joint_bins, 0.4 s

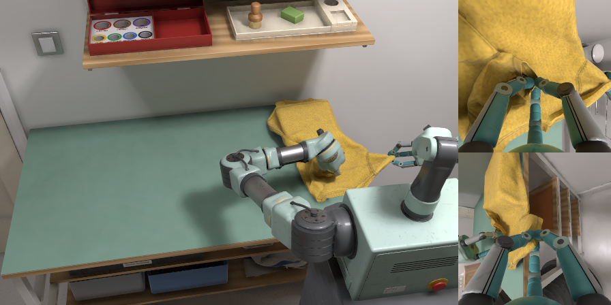R joints 107 64 -140 115 39 -4 -133, 516 -241 839, 54 59 -59, -42 -42 -80, 0, tips 0 -7 147, 6 3 148, -9 5 148. L joints 71 24 -83 112 -154 82 9, 517 -33 819, 41 -40 -82, 43 -71 56, 2, tips 0 8 147, 7 -5 146, -9 -3 147. Torso joints 285. Base. Camera -551 503 1993, 70 -11 -70, -14 -99 1

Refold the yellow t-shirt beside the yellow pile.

128 128 128 128 128 128 128 68 128 128 128 128 128 128 128 128 128 128 128 128 128 128 128 128 77 128 143 130 143 119 131 113 119 131 128 128 128 128
